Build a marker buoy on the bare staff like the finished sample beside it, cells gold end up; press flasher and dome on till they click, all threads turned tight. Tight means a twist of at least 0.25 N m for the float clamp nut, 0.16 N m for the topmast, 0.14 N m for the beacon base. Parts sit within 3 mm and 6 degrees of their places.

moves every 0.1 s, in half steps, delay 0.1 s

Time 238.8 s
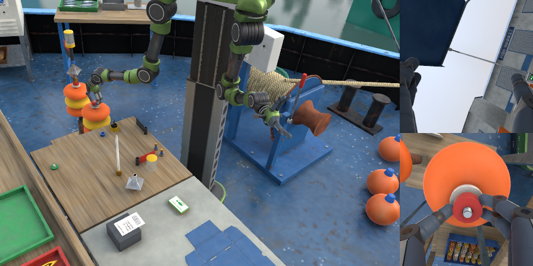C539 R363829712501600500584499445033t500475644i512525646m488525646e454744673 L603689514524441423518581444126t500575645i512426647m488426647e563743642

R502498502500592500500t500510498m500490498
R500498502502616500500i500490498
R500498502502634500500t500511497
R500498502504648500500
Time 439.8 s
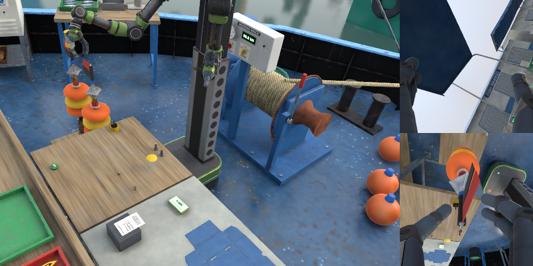C539 R347753727522597487550500586041t500470645i512529646m488529647e421728774 L529689596489442420493581442126t500575645i512426647m488426647e546743729

hold
hold
R519490486500496502500t500504500i500496500m500496500
R541484469502492504500m500495500
R571476448503486506500t500504500i500496500m500495500
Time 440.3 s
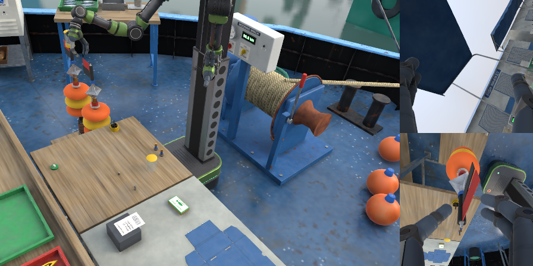C539 R349752725522597488549500587036t500473645i512526646m488526647e422728773 L529689596489442420493581442126t500575645i512426647m488426647e546743729

R592472434505480507500t500504500i500496500m500495500
R607478425505474508500t500500501i500500501m500499500
R611492425505472508500t500504499i500497499m500497499
R612520432505468508500t500503500i500497500m500498500
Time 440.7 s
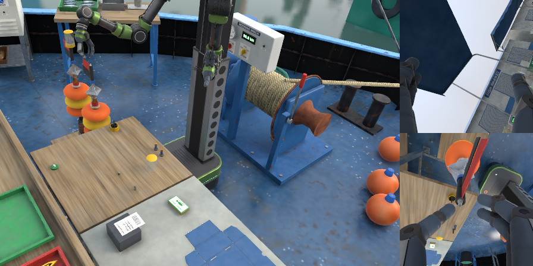C539 R363749715518598493539500592031t500475646i512524647m488522646e429732769 L529689596490442420493581442126t500575645i512426647m488426647e546743729

R612548436505466508500t500506498i500496499m500496499
R610578435503464506500t500510497i500492498m500492498
R608600431503464506500t500502500i500499500m500499500
R607612429503466506500t500497502i500501501m500502501
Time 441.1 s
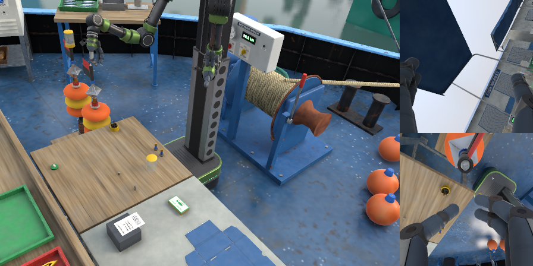C539 R378756706515599498523498597018t500483643i512518645m488517645e437735768 L529689596489442420493581442126t500575645i512426647m488426647e546743729

R607618427501470506500
R607620427501472506500
R607620429499474506500
R607620429499474506500m500501500
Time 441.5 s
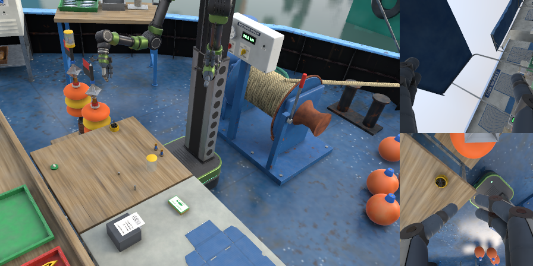C539 R394774695512599502507497600025t500478646i512520646m488520646e448739769 L529689596489442420492581442126t500575645i512426647m488426647e546743729

R608622431499474506500
R608622433499474508500
R608624435499476508500
R606622439499476510500
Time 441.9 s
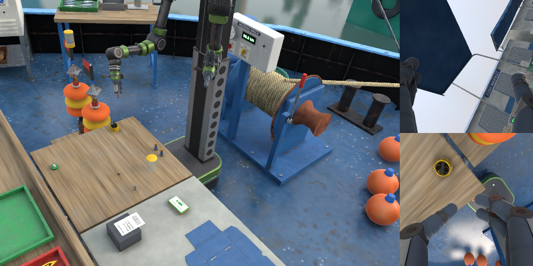C539 R410793684508600504493497600025t500478646i512520647m488521646e456741769 L529689596489442420492581442126t500575645i512426647m488426647e546743729

R601618443499476510500
R593608448497478510500
R582596455497482510500
R569580464497486508500
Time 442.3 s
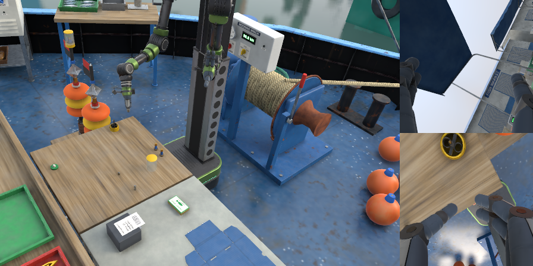C539 R425811675503600505481496598025t500478646i512520647m488521646e460741766 L529689596490442419492581442126t500575645i512426647m488426647e546743729

R555562473497488506500
R535540485498492504500
hold
R508508499
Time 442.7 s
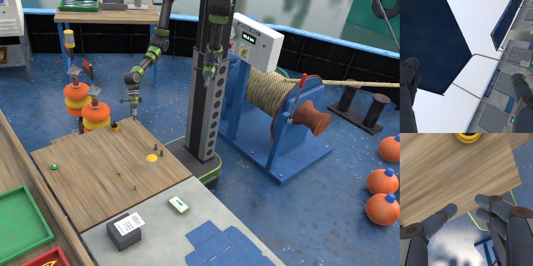C539 R433821671499600504476496597025t500478646i512520647m488521646e461741763 L530689596489442420492581442126t500575645i512426647m488426647e546743729

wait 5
R500498502
hold
hold
B501501504
R500498502 B505504515
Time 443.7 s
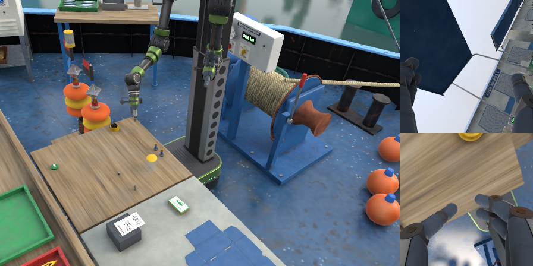C539 R434821671499600503475496597025t500478646i512520647m488521646e462741762 L530689596489442420492581442126t500575645i512426647m488426647e546743729

R500498502 B510508531
B514512546
B518516559
B521519567
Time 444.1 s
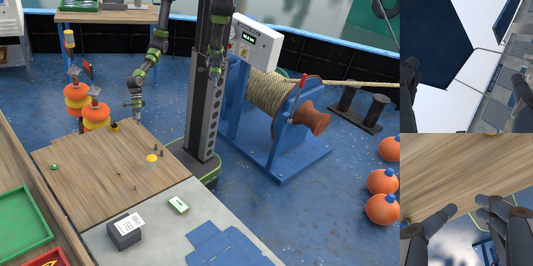C539 R440821660499600503468497595025t500478646i512520647m488521646e461740753 L541688594496441419497581441126t500575645i512426647m488426647e548743727

B522520572
B521520573
B520519569
B518517561
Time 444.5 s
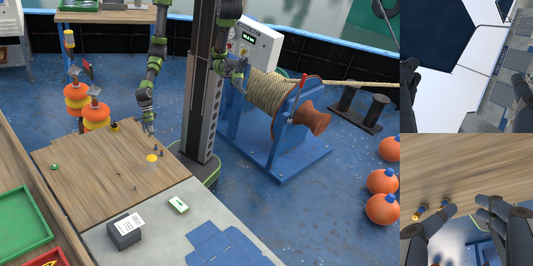C539 R464821629498600503447496585025t500478646i512520647m488521646e464741723 L578689587514442420510581443126t500575645i512426647m488426647e555743719

B515513549
B510509535
B505504519
hold
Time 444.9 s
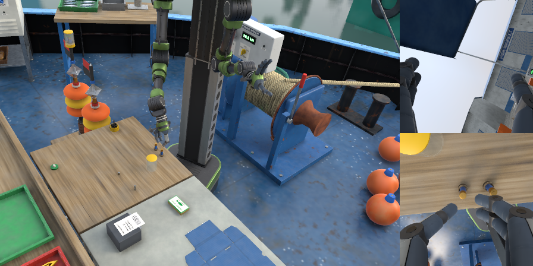C539 R480821616497600503437496578025t500478646i512520647m488521646e467741712 L599689588524442422517581444126t500575645i512426647m488426647e558743717

hold
hold
hold
hold
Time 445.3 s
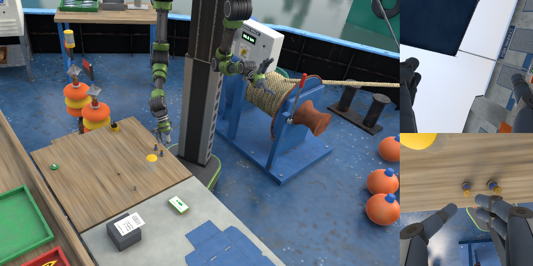C539 R481821616498600503436497577025t500478646i512520647m488521646e467741711 L600689590525441423518581444126t500575645i512426647m488426647e558743717

hold
hold
hold
hold
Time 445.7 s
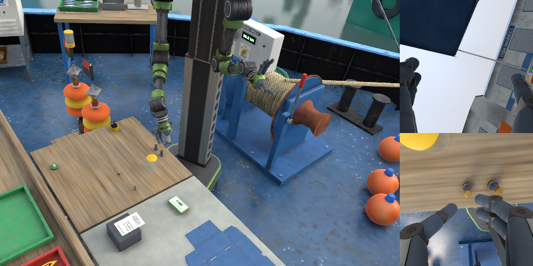C539 R481821615498600503436496577025t500478646i512520647m488521646e467741710 L600689588525442423518581445126t500575645i512426647m488426647e558743716

hold
hold
hold
R500502502
